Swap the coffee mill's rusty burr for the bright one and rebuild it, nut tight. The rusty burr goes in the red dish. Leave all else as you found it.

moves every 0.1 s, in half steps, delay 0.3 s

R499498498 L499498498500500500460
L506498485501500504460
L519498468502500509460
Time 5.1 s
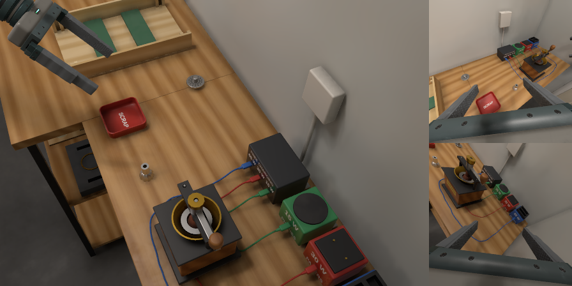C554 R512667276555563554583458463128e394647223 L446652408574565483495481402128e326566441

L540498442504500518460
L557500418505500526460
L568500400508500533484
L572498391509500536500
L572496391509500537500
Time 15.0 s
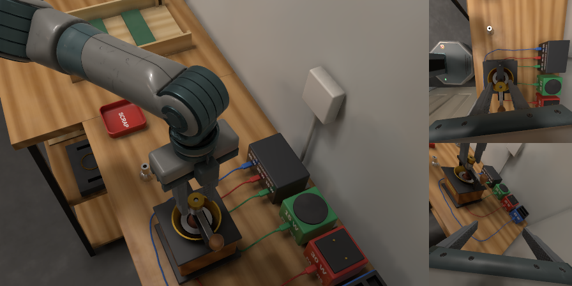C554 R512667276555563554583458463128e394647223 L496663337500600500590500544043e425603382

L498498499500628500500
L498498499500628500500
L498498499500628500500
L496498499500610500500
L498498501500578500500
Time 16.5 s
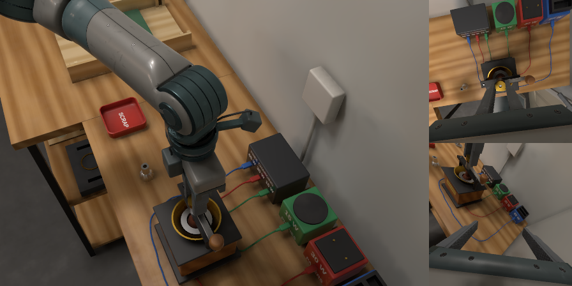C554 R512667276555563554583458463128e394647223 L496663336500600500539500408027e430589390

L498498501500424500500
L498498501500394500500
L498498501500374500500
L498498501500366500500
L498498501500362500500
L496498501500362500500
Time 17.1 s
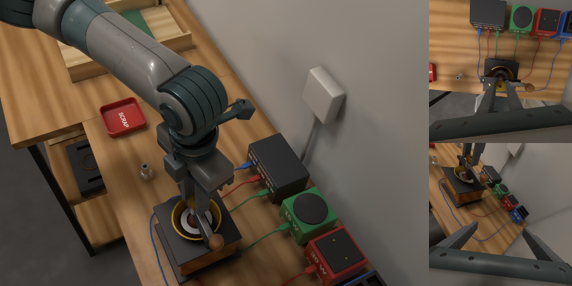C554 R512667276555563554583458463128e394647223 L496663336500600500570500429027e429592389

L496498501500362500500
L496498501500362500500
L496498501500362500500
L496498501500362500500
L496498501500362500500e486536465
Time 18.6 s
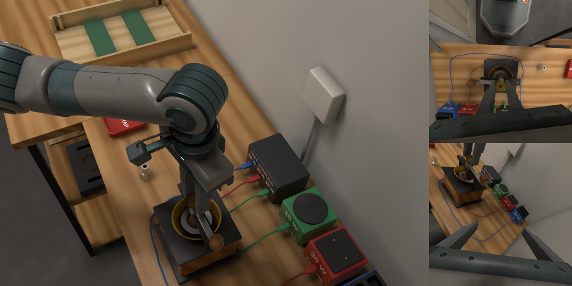C554 R512667276555563554583458463128e394647223 L496663337500600500441500581027e419618365

L494498498500362500500e496516431
L496498499500364500500e498508452
L496498499500364500500e502502476
L496498499500374500500e504498493
L496498499500390500500e504496499
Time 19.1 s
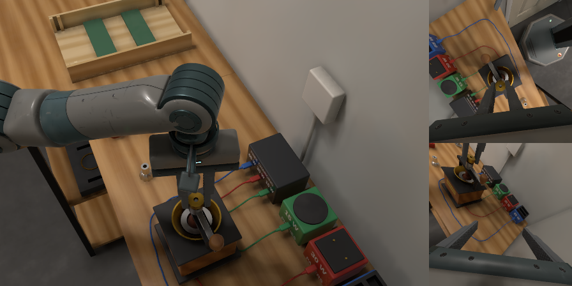C554 R512667276555563554583458463128e394647223 L496663337500600500402500479027e416623351

L496498499500420500500e504496501
L496498499500456500500
hold
hold
hold
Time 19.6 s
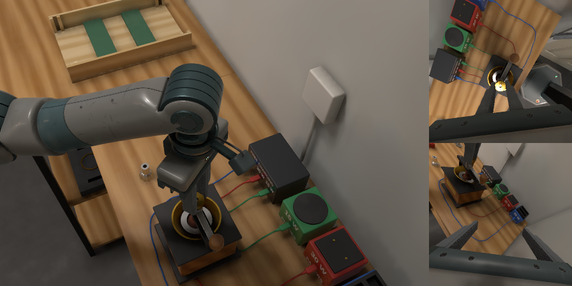C554 R512667276555563554583458463128e394647223 L496663337500600500454500411027e416624348

L498498499500500500516
hold
L498498499
hold
L498498499500510500500
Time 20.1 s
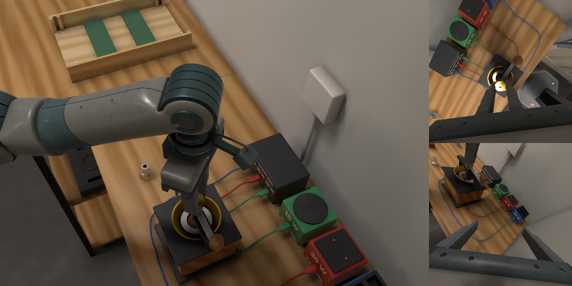C554 R512667276555563554583458463128e394647223 L496663337500600500461500408035e416624348

L498498499500548500500
L498498499500592500500
L498498501500624500500e510480571
L498498501498636499500
L497498503498638499500
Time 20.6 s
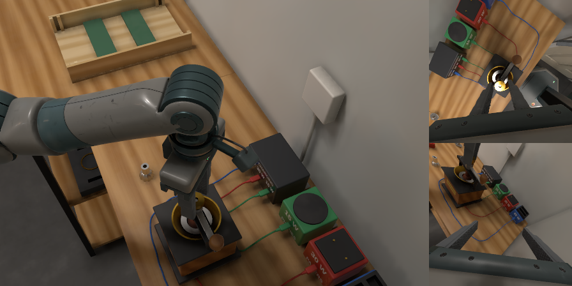C554 R512667276555563554583458463128e394647223 L496663336500600500454500411043e416623348

L498498501498638501500
L498496499499638502500e518464565
L498496499499636502500
L496498499499636502500
L496498499498638501500
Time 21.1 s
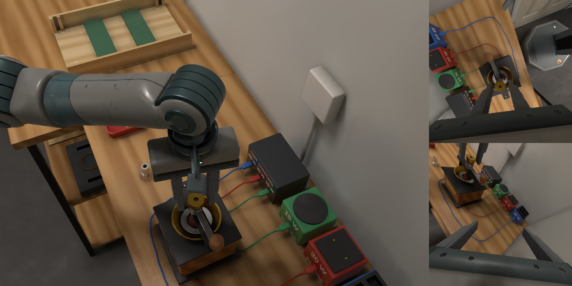C554 R512667276555563554583458463128e394647223 L496663336500600500401500489043e418619363

L498498501498638499500
L498498501498638499500e518454550
L498498499500638500500
L498498501499638502500
L498498499499638502500
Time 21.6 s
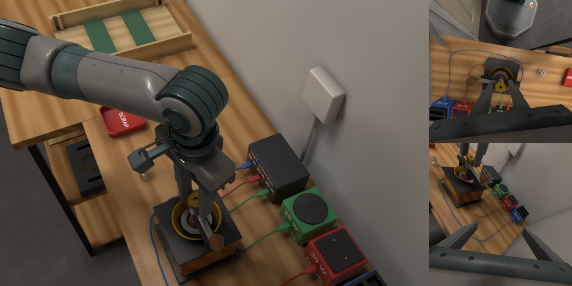C554 R512667276555563554583458463128e394647223 L496663336500600501440499580043e422611375

L498498499498638501500
L498496499498638499500
L496498501500638500500
L498496501500638500500
L496498499500638500500
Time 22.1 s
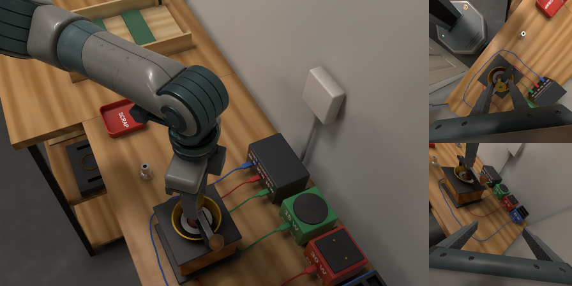C554 R512667276555563554583458463128e394647223 L496663336500600501538500592043e426601384

L498498499500638500500
L498498499500638500500
L498498499500638500500
L498496499499638502500
L498498499499638502500
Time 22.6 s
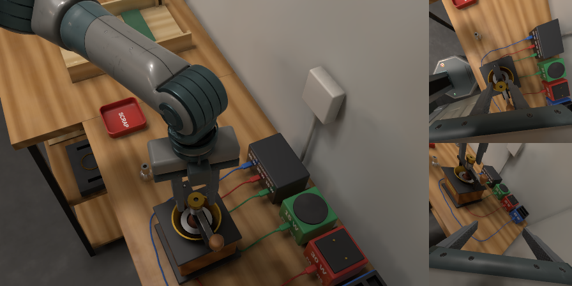C554 R512667276555563554583458463128e394647223 L496663336500600501599500514043e429593389

L498498499500632500500
L498498499498600499500e513470507
L498498499498564499500
L498496501500530500500
L498498501500512500500
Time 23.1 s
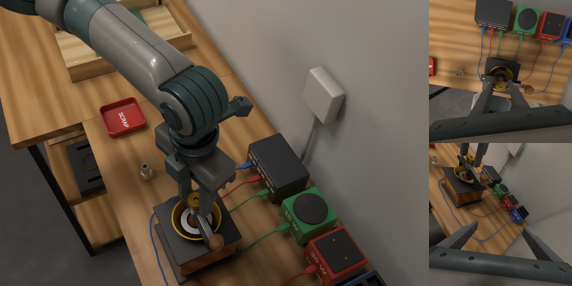C554 R512667276555563554583458463128e394647223 L496663336500600501562501422043e432586391

hold
L498498499500500500460
L496498499500500500460
L496498499500500500472
hold
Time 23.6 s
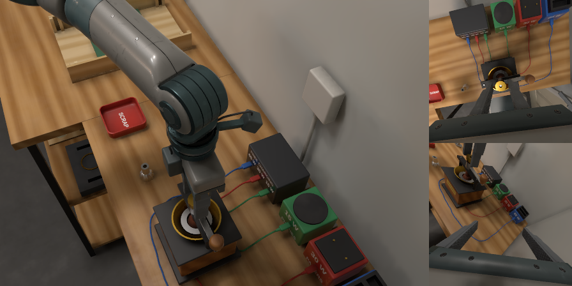C554 R512667276555563554583458463128e394647223 L496663337500600500537500407043e433583392

L496498499500494500500
L496498499500472500500
L496498499500442500500
L496498499500408500500
L496498499500382500500
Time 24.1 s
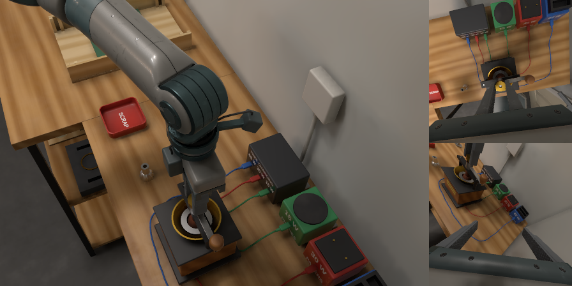C554 R512667276555563554583458463128e394647223 L496663336500600500539500408027e433583392

L496498501500368500500
L496498501500362500500
L496498501500362500500
L496498501500360500500
L496498501500360500500
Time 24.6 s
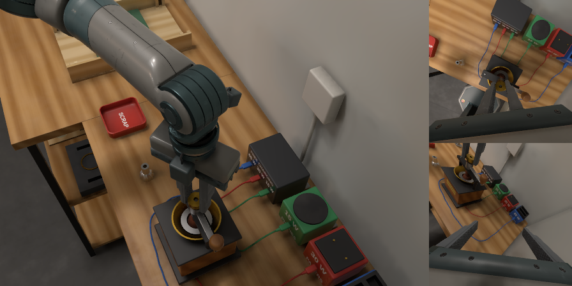C554 R512667276555563554583458463128e394647223 L496663336500600500591500459027e431588391

L496498501500360500500
L496498501500362500500
L496498501500362500500e488534476
L496498501500362500500
L496498501500360500500
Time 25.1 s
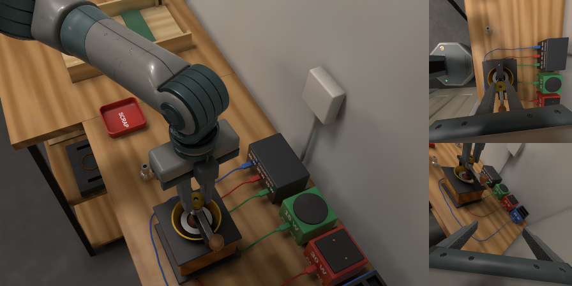C554 R512667276555563554583458463128e394647223 L496662336500600500581500558027e428596387

L496498501500360500500
L494498500500360500500
L494498500500360500500
L494498498500362500500
L494498498500362500500e488536453
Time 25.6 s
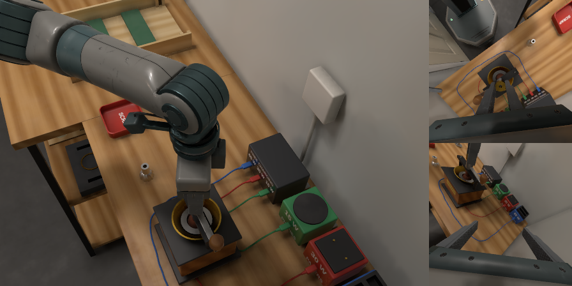C554 R512667276555563554583458463128e394647223 L496662336500600500492500600027e424604382

L494498498500362500500
L496498499500360500500
L496498499500360500500
L496498499500360500500
L496498499500360500500e492530438
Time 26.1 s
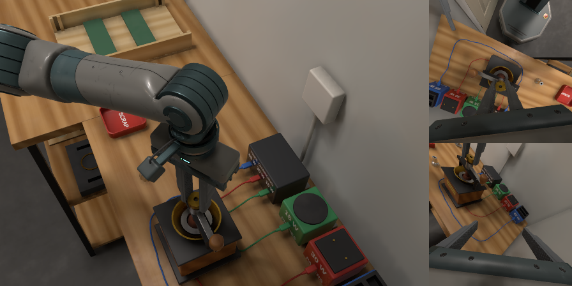C554 R512667276555563554583458463128e394647223 L496662337500600500410500544027e421613373

L496498499500360500500
L496498499500364500500
L496498499500380500500
L496498499500402500500
L496498499500438500500e498504468
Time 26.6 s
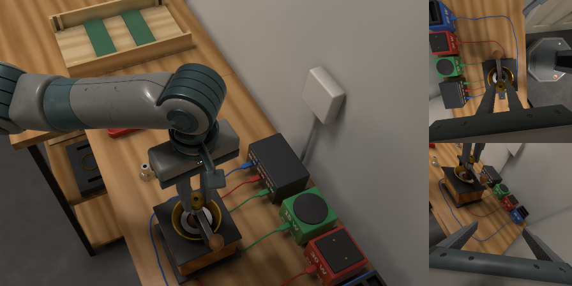C554 R512667276555563554583458463128e394647223 L496662337500600500417500444027e418620359

hold
hold
L496498499500498500500
hold
L496498499500500500516
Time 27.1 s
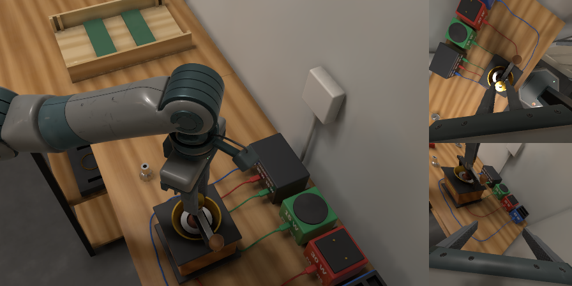C554 R512667276555563554583458463128e394647223 L496662337500600500458500409027e416623349

hold
hold
hold
L499498502500508500500
L499498502500546500500
L498498501500590500500
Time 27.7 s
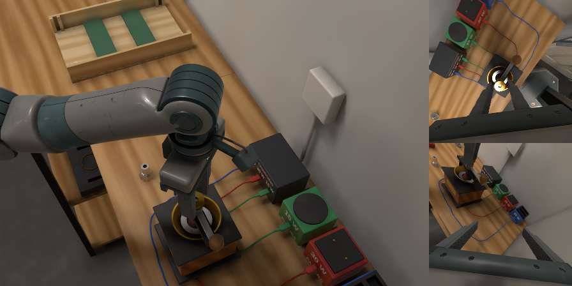C554 R512667276555563554583458463128e394647223 L496662336500600500459500409043e416623349

L498498501500622500500e511478569
L498498501498634499500
L498498501498638501500
L498498501498638501500
L496496501499638502500e518464565
